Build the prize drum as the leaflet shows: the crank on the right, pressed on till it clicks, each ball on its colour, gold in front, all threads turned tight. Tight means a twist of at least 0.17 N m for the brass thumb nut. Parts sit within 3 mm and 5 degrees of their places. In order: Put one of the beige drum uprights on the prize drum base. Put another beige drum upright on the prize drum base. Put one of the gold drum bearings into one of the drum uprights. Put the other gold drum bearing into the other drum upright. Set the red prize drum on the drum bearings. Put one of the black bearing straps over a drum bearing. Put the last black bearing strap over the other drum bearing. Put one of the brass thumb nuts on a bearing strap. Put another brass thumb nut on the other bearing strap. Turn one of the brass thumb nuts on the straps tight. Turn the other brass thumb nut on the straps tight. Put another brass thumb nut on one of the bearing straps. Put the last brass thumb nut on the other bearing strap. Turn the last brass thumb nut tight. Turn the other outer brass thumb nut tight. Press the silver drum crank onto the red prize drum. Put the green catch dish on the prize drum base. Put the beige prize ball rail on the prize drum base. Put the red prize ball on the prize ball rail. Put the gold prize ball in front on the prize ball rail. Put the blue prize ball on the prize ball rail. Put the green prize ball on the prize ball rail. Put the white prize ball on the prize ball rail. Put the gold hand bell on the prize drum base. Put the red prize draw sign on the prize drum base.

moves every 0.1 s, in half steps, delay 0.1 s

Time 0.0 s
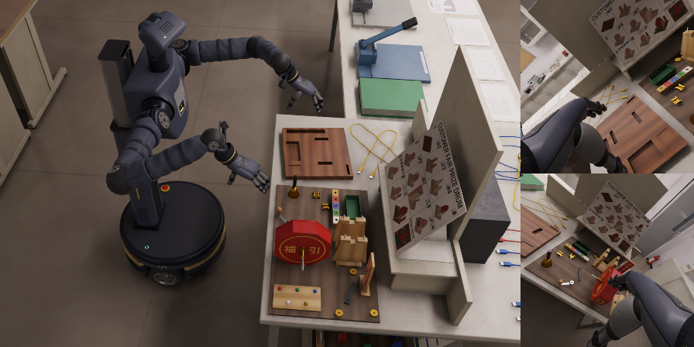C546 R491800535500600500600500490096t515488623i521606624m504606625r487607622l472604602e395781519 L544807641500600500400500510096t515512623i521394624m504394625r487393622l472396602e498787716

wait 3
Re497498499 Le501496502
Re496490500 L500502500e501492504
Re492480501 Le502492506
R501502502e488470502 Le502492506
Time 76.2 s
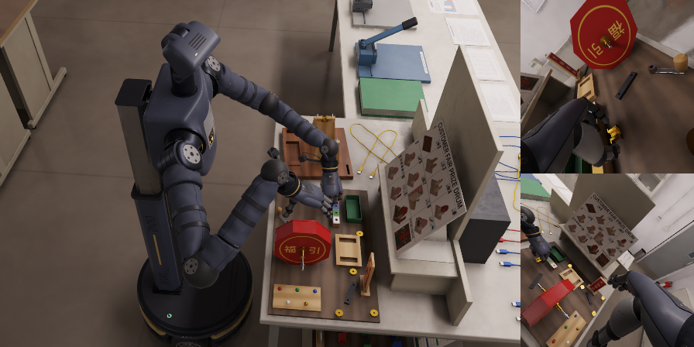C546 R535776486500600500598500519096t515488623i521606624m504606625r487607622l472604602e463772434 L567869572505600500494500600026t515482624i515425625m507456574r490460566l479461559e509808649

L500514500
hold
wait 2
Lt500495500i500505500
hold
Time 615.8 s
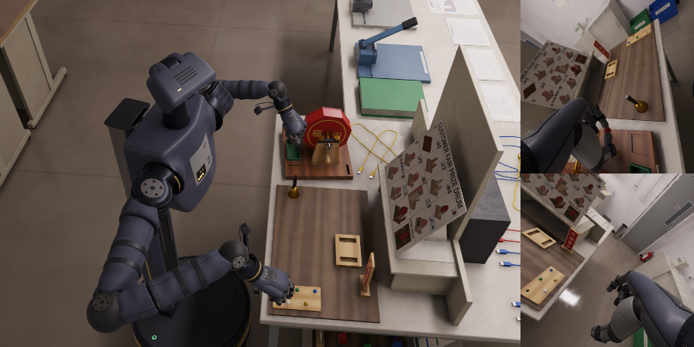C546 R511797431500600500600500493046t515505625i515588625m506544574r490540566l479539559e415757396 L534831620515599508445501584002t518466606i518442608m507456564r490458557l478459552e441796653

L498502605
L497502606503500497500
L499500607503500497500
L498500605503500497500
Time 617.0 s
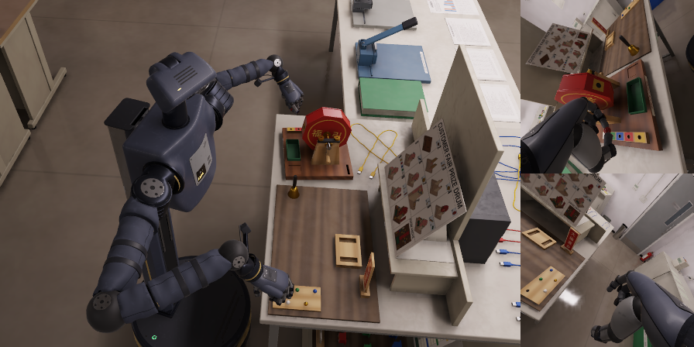C546 R511797431500600500600500493046t515505625i515588625m506544574r490540566l479539559e415757396 L538843678523596514448500585002t518466606i518442608m507456564r490458557l478459552e449794655

L538590505504500494500
L531572503
L522550501501502497500
L511526500
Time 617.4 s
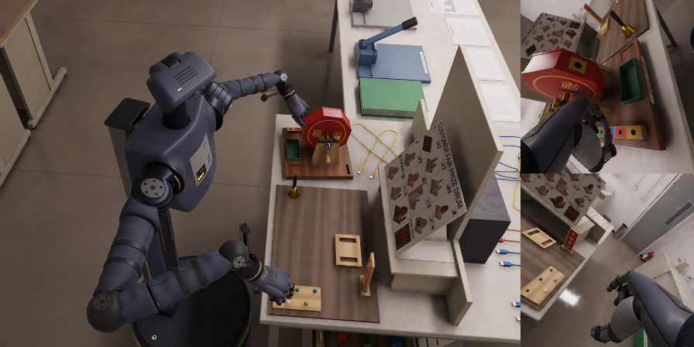C546 R511797431500600500600500493046t515505625i515588625m506544574r490540566l479539559e415757396 L546861680526595515448500585002t518466606i518442608m507456564r490458557l478459552e459800653

L503510501502500499500
hold
hold
hold
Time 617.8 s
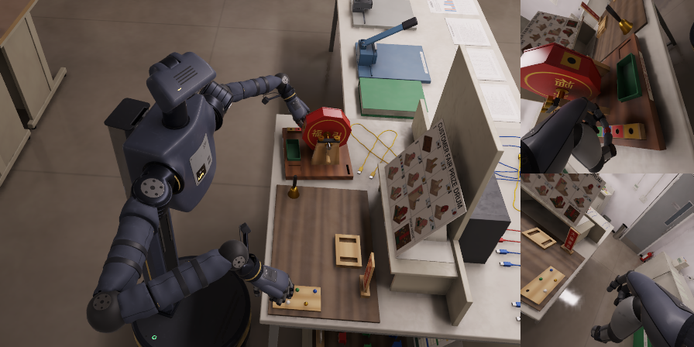C546 R511797431500600500600500493046t515505625i515588625m506544574r490540566l479539559e415757396 L547863680526595516449500586002t518466606i518442608m507456564r490458557l478459552e462802652

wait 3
L499506498
L501512497
L502520499
L500522500
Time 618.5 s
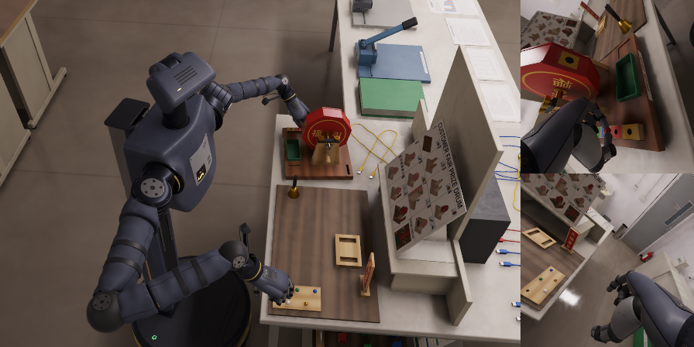C546 R511797431500600500600500493046t515505625i515588625m506544574r490540566l479539559e415757396 L547865680526595516449500586002t518466606i518442608m507456564r490458557l478459552e462802651

L500516500
L500510500
hold
hold
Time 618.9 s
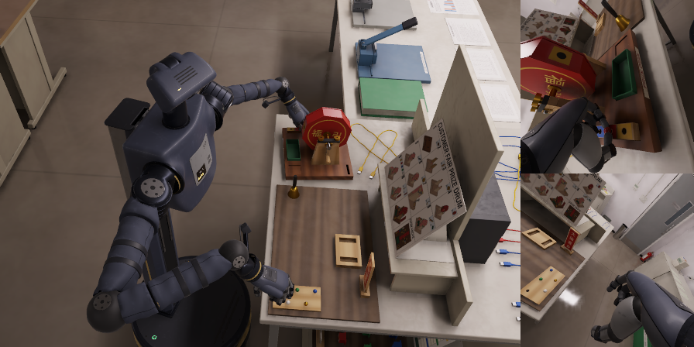C546 R511797431500600500600500493046t515505625i515588625m506544574r490540566l479539559e415757396 L547868680526595516449500586002t518466606i518442608m507456564r490458557l478459552e463803651

hold
Lt500499499i500502499
Lt500501500i500499500
Lt500502500i500498500
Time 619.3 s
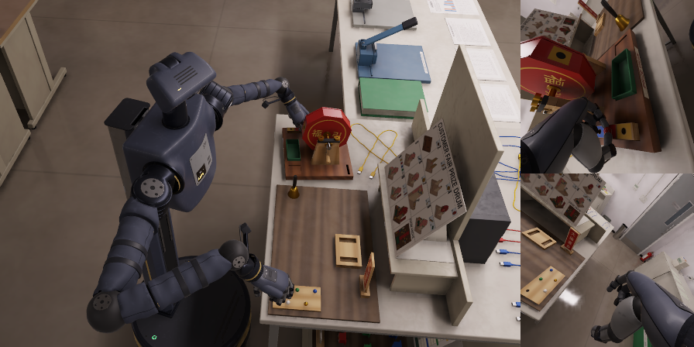C546 R511797431500600500600500493046t515505625i515588625m506544574r490540566l479539559e415757396 L547868680526595516449500586003t518466606i518441608m507456564r490458557l478459552e463803651

Lt500503500i500497500
L500500500t500504500i500496500
Lt500506501i499493500m500501503r500500502l500500502
Lt500503500i499493500m500500506r500502503l501502503
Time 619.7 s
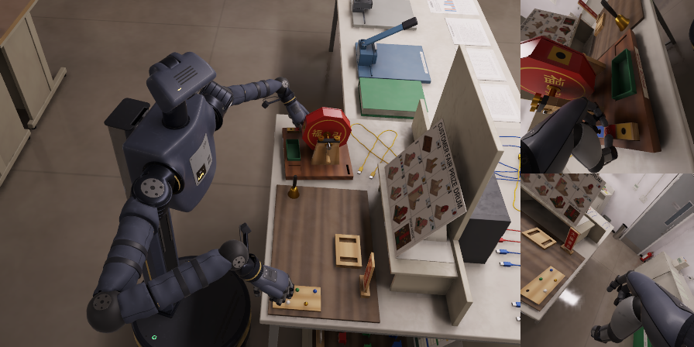C546 R511797431500600500600500493046t515505625i515588625m506544574r490540566l479539559e415757396 L547868680526595516449500586008t518470606i518438607m507456564r490458557l478459552e463803651

Li499495500m500501507r500503504l501503503
Li500499500m500500506r500501503l501501503
Lm500500504r500500502l500501502
L500498500i500501500r500500502l500500502
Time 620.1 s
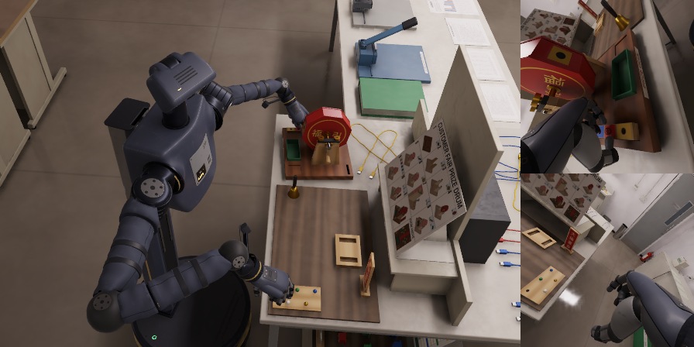C546 R511797431500600500600500493046t515505625i515588625m506544574r490540566l479539559e415757396 L547868680526595516449500586013t518473606i517432607m507457572r490460562l479461556e463803651

Lr500500502l500500502
L500496500m500500501r500500502
L500496500r500500502
Lr500500502l500500501
L500498500499500498500
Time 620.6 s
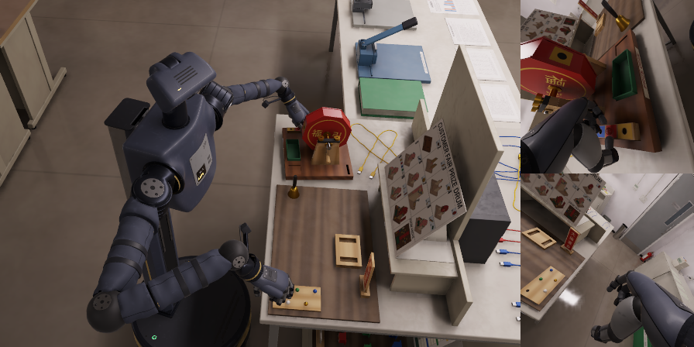C546 R511797431500600500600500493046t515505625i515588625m506544574r490540566l479539559e415757396 L547868680526595516449500586013t518472606i517433607m507456574r490460564l479461559e463803651

hold
hold
Lt500501500
L500494500
L500484500
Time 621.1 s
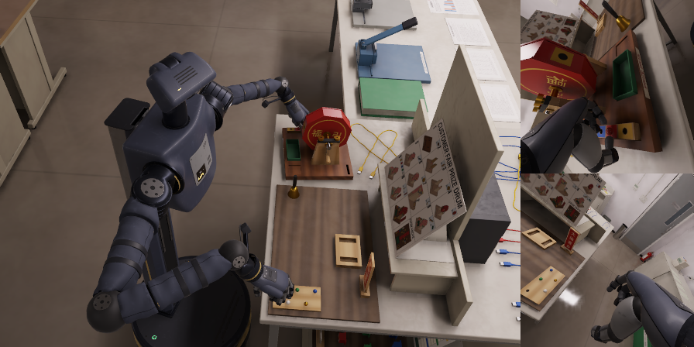C546 R511797431500600500600500493046t515505625i515588625m506544574r490540566l479539559e415757396 L547868680527595516449500586013t518472606i517433608m507456574r490460566l478461559e463803651

L497466503
L493450505
L479442495501502502500
L463438482500504504500
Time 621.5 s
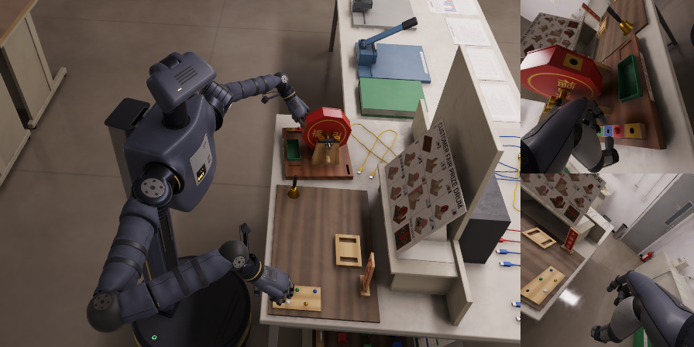C546 R511797431500600500600501493046t515505625i515588625m506544574r490540566l479539559e415757396 L546861680527595516448500586013t518473606i517433608m507456574r490460566l478461559e460801652

L446442464498504505500e434482505
L436450447496504506500e424486496
L434454437494506507500e426488489
L441456432494506507500
